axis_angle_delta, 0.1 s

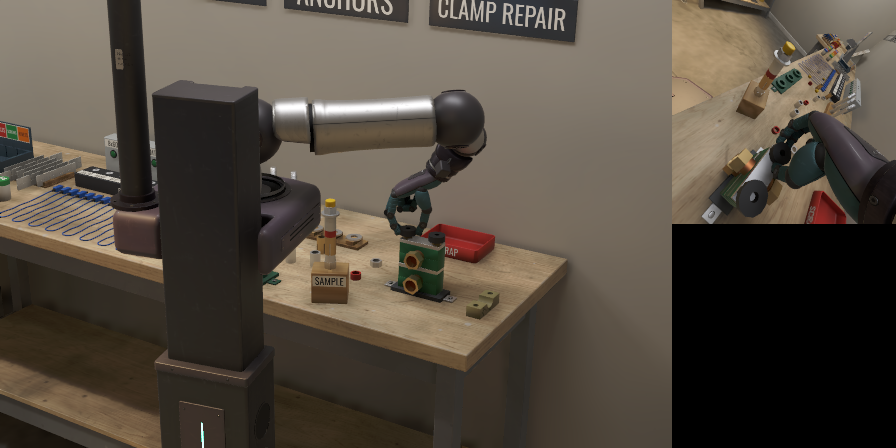R 495 -165 141, 0 0 -100, -4 100 0, 27, tips 14 25 124, 24 67 125, 6 67 125, -10 40 65, -21 39 59. Base. Camera -1503 -717 969, 88 31 -37, 34 -94 0

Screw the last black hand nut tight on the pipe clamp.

position: 0.0 0.0 0.0; rotation: 0.00 0.00 -1.00 16.1; gripper: 1.0; thumb: 0.6 4.5 -2.2; index: -0.3 -2.4 -0.9; middle: -0.1 -2.1 -1.1; ring: 0.0 0.0 -0.2; little: 0.1 0.0 -0.2
base: 0.0 0.0 0.0
